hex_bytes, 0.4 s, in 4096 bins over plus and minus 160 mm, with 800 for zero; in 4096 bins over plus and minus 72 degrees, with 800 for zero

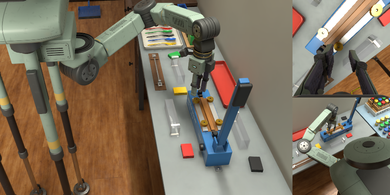R 194 770 940, 0 100 -1, -63 -1 -77, 33. Base. Camera 921, 0 66 76, 100 -1 0

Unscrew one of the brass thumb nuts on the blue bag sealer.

80F7B98277FD7F3817B9F800800800
